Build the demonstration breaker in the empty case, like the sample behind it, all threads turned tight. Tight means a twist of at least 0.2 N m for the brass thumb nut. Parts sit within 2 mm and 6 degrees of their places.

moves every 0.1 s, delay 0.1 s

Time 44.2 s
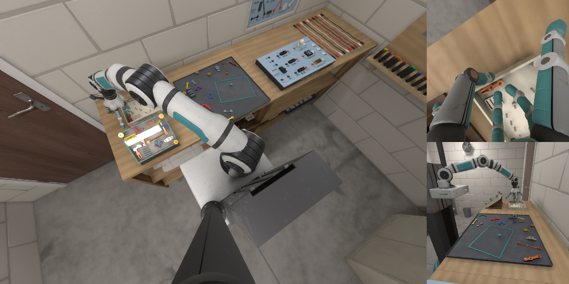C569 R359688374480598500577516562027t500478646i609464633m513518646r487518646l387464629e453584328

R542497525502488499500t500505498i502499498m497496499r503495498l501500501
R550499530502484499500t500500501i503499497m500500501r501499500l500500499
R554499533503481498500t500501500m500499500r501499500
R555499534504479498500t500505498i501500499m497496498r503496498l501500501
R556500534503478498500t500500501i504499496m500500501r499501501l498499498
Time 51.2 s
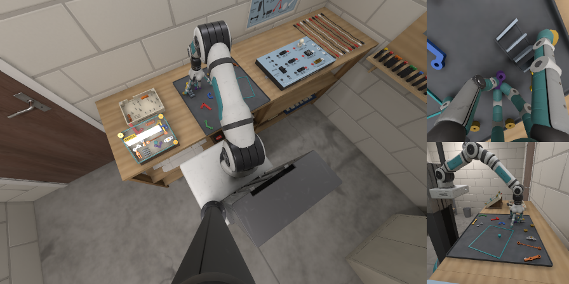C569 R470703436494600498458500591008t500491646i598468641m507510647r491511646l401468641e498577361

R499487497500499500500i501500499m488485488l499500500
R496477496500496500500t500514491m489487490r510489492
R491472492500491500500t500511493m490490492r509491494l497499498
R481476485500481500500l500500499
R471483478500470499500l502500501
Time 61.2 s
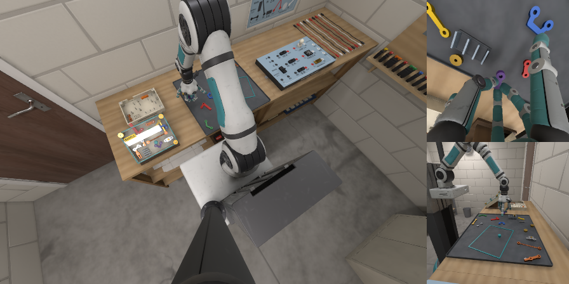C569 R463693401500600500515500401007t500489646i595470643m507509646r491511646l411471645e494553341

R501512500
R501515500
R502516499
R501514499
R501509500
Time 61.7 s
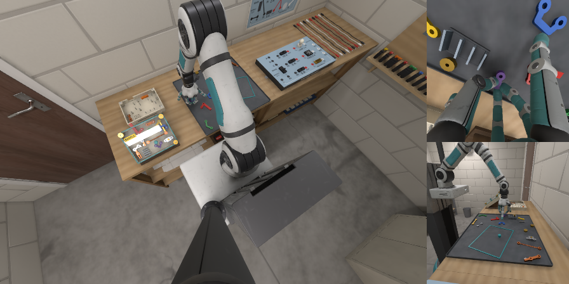C569 R463701400501600499515499401007t500489646i595470643m507509646r491511646l411471645e492558345

R501503500m488487489r511489491
hold
Rt501515490
hold
hold
R501500500t500508496i503499498m494493495r506494496
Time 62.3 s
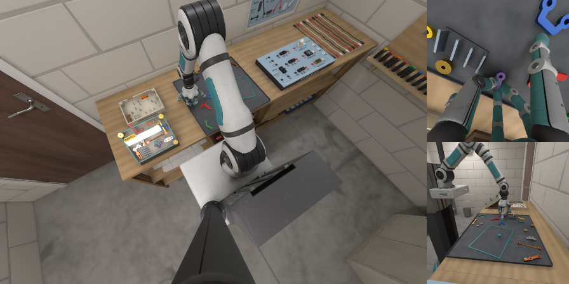C569 R463702401500600500515500401007t500490646i595470643m507509646r491511646l411471645e492558345

Rt500500501i501500500m500499500r500499500
Rt500499500m500501500r500501500
R501499499m500501500r500501500
Rt500500499m500501499r500501499
Rt500499499m500501499r500501499l498499499
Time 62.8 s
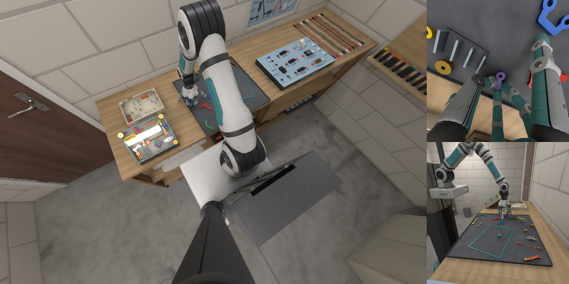C569 R463702401500600500515500401011t500488647i595470643m508510647r490512647l411471645e492558346

Rt500493499i504498497m503505499r497504499l494498497
Rt500490500i510496493m505507500r496507500l487496492
Rt500489500i512496491m504506501r497506501l485495491
Ri512496491m502503501r499503501l485495490
R501496500t500496500i508497493r500500501l489496492
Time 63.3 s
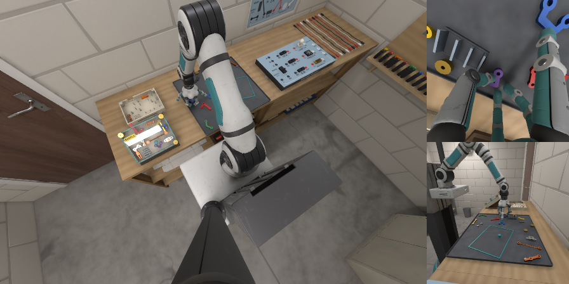C569 R463702401500600500515500401028t500477646i605466636m512517646r487518646l398467638e492558346

R501492500i506498494r501499500l493498494
R501487499t500500501i504499496l495499496
R501482498t500501500
R499481496501500499500t500503500l497499497
R497481491501500497500t500503500
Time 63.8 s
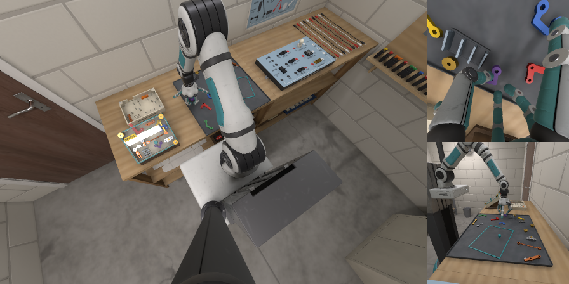C569 R463696400501600500515500401029t500475647i612464630m512517647r487518647l388464630e493554342

R494485487501500496500t500503500
R492490484500500496500t500502500
R494498485500500497500t500502500
R497505491
R500507496
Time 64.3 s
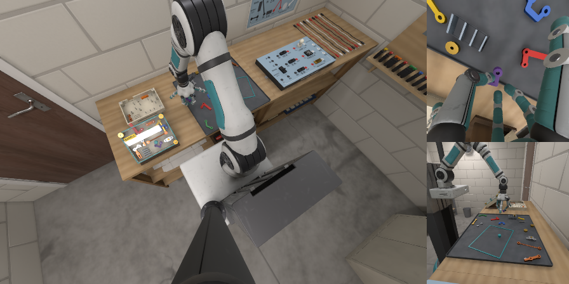C569 R460691394507600501515500401026t500479647i612464629m512517647r487518647l387463629e491551337

R501504499
hold
hold
R502495501
R502491502500501500500
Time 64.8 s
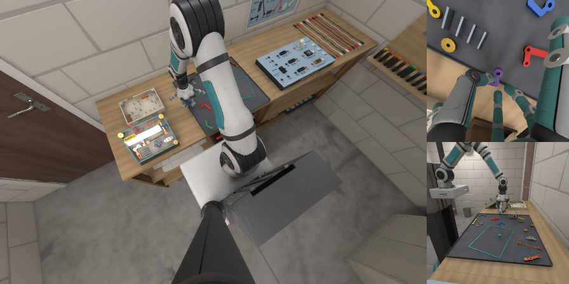C569 R460693393507600501515500401026t500479647i612464629m512517647r487518647l387463629e491551337

R502493503500508500500
R502497504501517501500
R502499505501527502500
R503499505501535502500
R503500505502541502500t500499500
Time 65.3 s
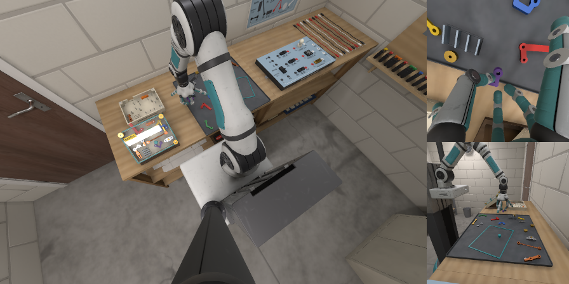C569 R460691395505600500484501401026t500479647i612464629m512517647r487518647l387463629e492551338

R503500505502544502500
R502500505501546502500
R502501505500546502500
R503501504500546502500
R503500504500546502500
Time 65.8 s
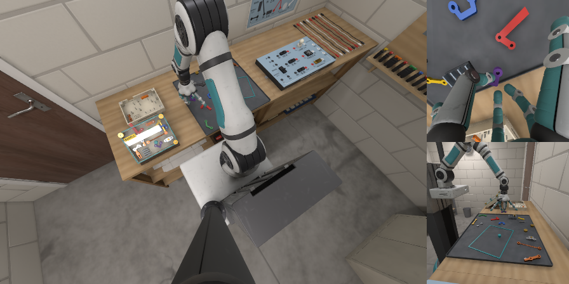C569 R461691398502600499415501447026t500478647i612464629m512517647r487518647l387463629e493552340

R503500504500546502500
R502501504499546502500
R502501504498546501500t500501500
R503500505498546501500
R503500505498545501500
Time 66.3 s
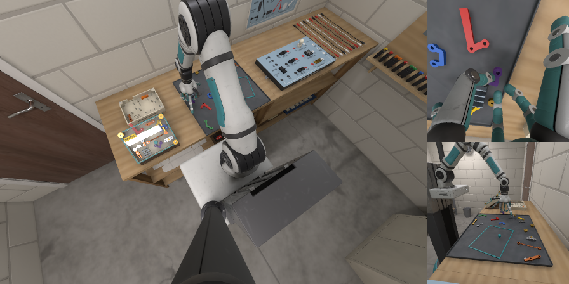C569 R462692401498600498405499532026t500479647i612464629m512517647r487518647l387463629e495553342

R502500505498542501500
R502501504498536501500
R502501503499529501500
R502500503499521501500
R502499502499514500500
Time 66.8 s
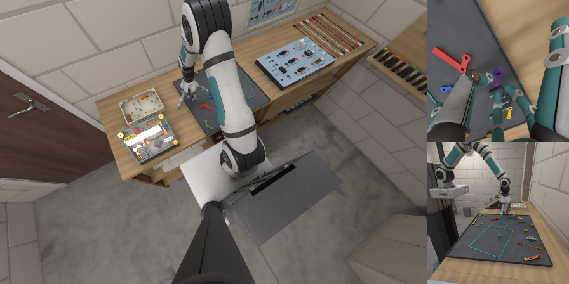C569 R462693403494600497446499584026t500479647i612464629m512517647r487518647l387463629e496554343

R502499501499508500500
Rt500499499
hold
R501499499500500500500
hold
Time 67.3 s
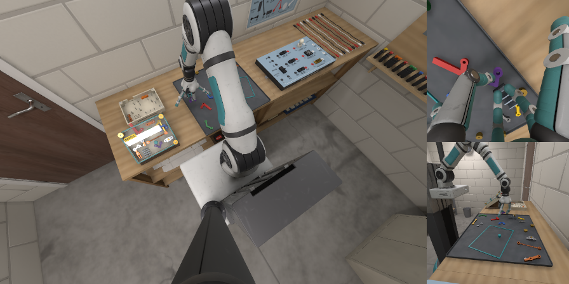C569 R462693404494600497456500590026t500479646i612464629m512517647r487518647l387463629e496555344

hold
R500496500t500500501
R499492500500499500500
R496493501501494500500t500501501
R494497501501487500500
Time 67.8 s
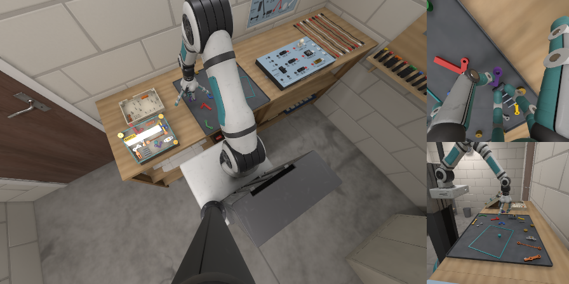C569 R461691404494600497452500588026t500478647i612464629m512517647r487518647l387463629e495554343

R494499502500479500500
R493500503500472500500
R493502502500465500500
R492502502501460500500
R492502502500460500500
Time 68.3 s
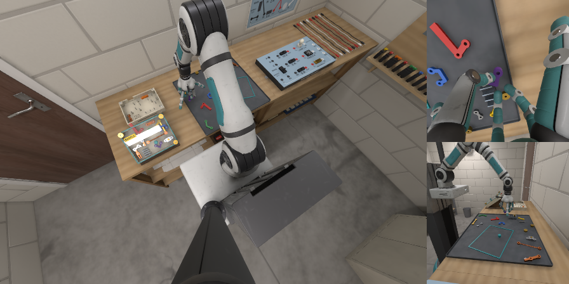C569 R457692405497600495412500548026t500479647i612464629m512517647r487518647l387463629e493557344

R493501502500464500500
R494501502500470500500
R495501501500475500500t500500499
R496501501500482500500
R497500501500488500500
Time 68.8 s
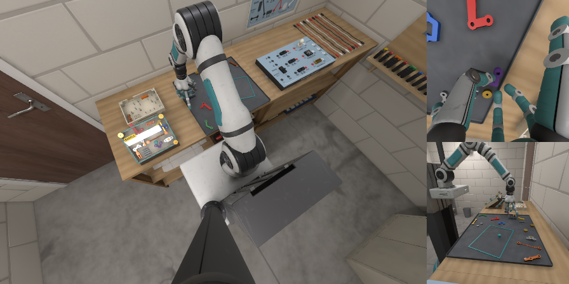C569 R453693407501600494400500496026t500479646i612464629m512517647r487518647l387463629e490560346

R499500501499493500500
R500499500
hold
Rt500500501
hold
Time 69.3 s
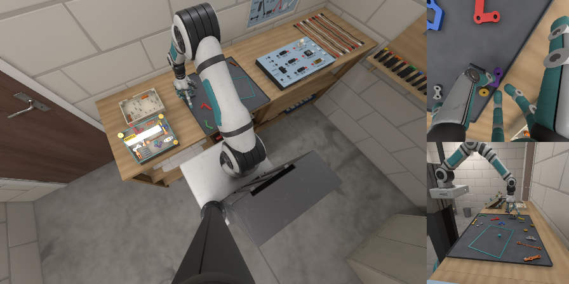C569 R453693407501600493400500490026t500479646i612464629m512517647r487518647l387463629e489561346

hold
hold
hold
R501494500501501500500t500498500m501501500
R502490499501504500500
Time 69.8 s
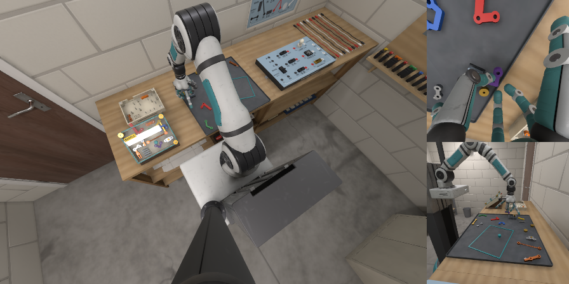C569 R453692407501600493400500491026t500479647i612464629m512517647r487518647l387463629e489560346

R502490499500513500500
R502493499500524499500t500499499
R503495499501534498500t500500499
R504495498501540497500
R504495497501544498500
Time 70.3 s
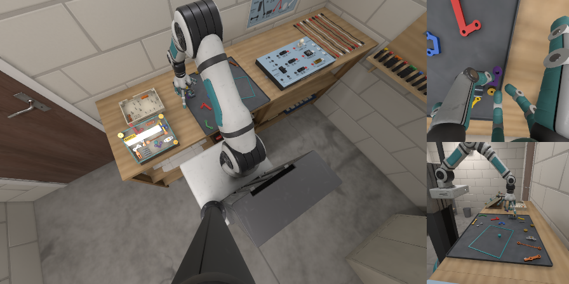C569 R454689406501600494408503539028t500477646i612464629m513518647r487518647l387463629e490558344

R504496497501546498500
R505498497501546498500t500501500
R506499497501546498500
R505499497501546498500
R504498498501547498500
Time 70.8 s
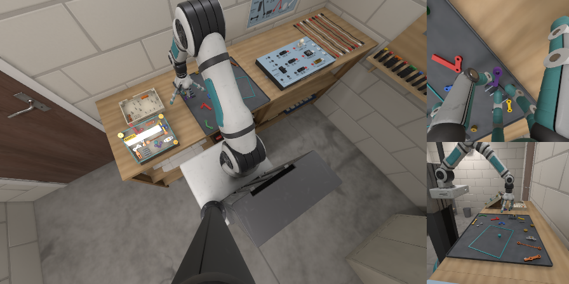C569 R456688405500600496472504596027t500478646i612464629m513518647r487518647l387463629e492555342

R505499497501547498500t500500501
R505500497501546499500
R505500497501546499500
R505500498501547499500
R505500497501547499500
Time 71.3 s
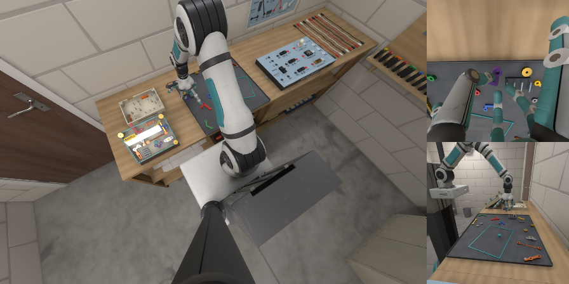C569 R458688404500600498557502582028t500478647i612464629m513518647r487518647l387463629e493554342

R505500497501546499500
R505500497501546499500
R505501497501546500500t500500499
R505502497501545500500
R505502498501542500500
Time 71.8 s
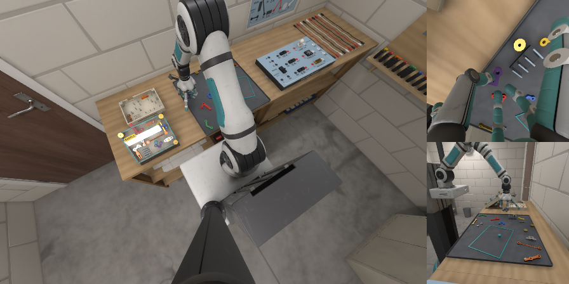C569 R460689403500600499600500510027t500478646i612464629m513518647r487518647l387463629e494553341

R504502498501536500500
R503503498500529500500
R503505498500519500500
R502507499500510500500
R502505499
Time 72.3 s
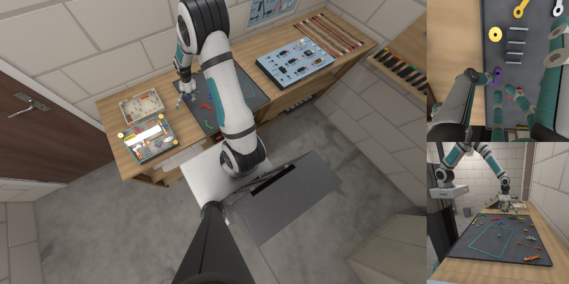C569 R461692402500600500593500464028t500478646i612464629m513518647r487518647l387463629e493554342

hold
Rt500500501
R501499500
hold
hold
